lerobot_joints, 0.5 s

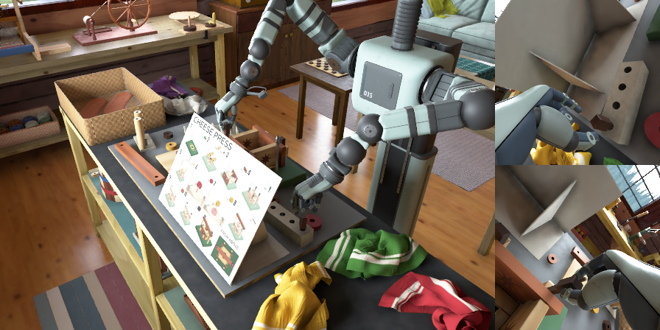R joints 149 33 11 117 25 11 -22, 522 -293 988, 4 -2 -100, 100 -8 4, 6, tips 14 27 105, 14 52 105, 6 38 53, -9 36 47. L joints 114 40 57 101 40 8 -53, 567 157 949, 0 0 -100, -92 40 0, 24, tips 13 -14 105, 13 -64 106, 5 -37 63, -8 -34 55. Torso joints 736. Base. Camera 1167 745 1633, -48 -68 -55, -82 58 0
{"right_j1.pos": 148.9, "right_j2.pos": 33.5, "right_j3.pos": 10.9, "right_j4.pos": 117.3, "right_j5.pos": 24.5, "right_j6.pos": 10.5, "right_j7.pos": -21.5, "right_grip.pos": 7, "right_thumb_x.pos": 14.1, "right_thumb_y.pos": 26.8, "right_thumb_z.pos": 104.7, "right_index_x.pos": 13.8, "right_index_y.pos": 51.8, "right_index_z.pos": 105.0, "right_middle_x.pos": 5.7, "right_middle_y.pos": 38.1, "right_middle_z.pos": 52.7, "right_ring_x.pos": -9.1, "right_ring_y.pos": 36.5, "right_ring_z.pos": 47.0, "left_j1.pos": 114.0, "left_j2.pos": 39.8, "left_j3.pos": 57.2, "left_j4.pos": 100.9, "left_j5.pos": 40.0, "left_j6.pos": 7.6, "left_j7.pos": -53.3, "left_grip.pos": 29, "left_thumb_x.pos": 12.8, "left_thumb_y.pos": -14.2, "left_thumb_z.pos": 104.9, "left_index_x.pos": 12.7, "left_index_y.pos": -64.3, "left_index_z.pos": 105.7, "left_middle_x.pos": 5.1, "left_middle_y.pos": -36.7, "left_middle_z.pos": 62.6, "left_ring_x.pos": -8.3, "left_ring_y.pos": -34.0, "left_ring_z.pos": 55.1, "t1.pos": 736.1, "forward.pos": 0.0, "left.pos": 0.0, "turn_left.pos": 0.0}

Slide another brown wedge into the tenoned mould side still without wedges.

{"right_j1.pos": 154.2, "right_j2.pos": 32.6, "right_j3.pos": 11.0, "right_j4.pos": 116.9, "right_j5.pos": 26.6, "right_j6.pos": 5.1, "right_j7.pos": -20.9, "right_grip.pos": 10, "right_thumb_x.pos": 14.1, "right_thumb_y.pos": 25.1, "right_thumb_z.pos": 104.7, "right_index_x.pos": 13.7, "right_index_y.pos": 52.3, "right_index_z.pos": 105.0, "right_middle_x.pos": 5.7, "right_middle_y.pos": 37.1, "right_middle_z.pos": 54.7, "right_ring_x.pos": -9.1, "right_ring_y.pos": 35.5, "right_ring_z.pos": 49.0, "left_j1.pos": 114.0, "left_j2.pos": 39.8, "left_j3.pos": 57.2, "left_j4.pos": 100.8, "left_j5.pos": 39.9, "left_j6.pos": 7.5, "left_j7.pos": -53.4, "left_grip.pos": 30, "left_thumb_x.pos": 12.3, "left_thumb_y.pos": -14.2, "left_thumb_z.pos": 104.4, "left_index_x.pos": 12.6, "left_index_y.pos": -64.1, "left_index_z.pos": 105.8, "left_middle_x.pos": 5.1, "left_middle_y.pos": -36.7, "left_middle_z.pos": 62.1, "left_ring_x.pos": -8.3, "left_ring_y.pos": -34.0, "left_ring_z.pos": 55.1, "t1.pos": 736.2, "forward.pos": 0.0, "left.pos": 0.0, "turn_left.pos": 0.0}
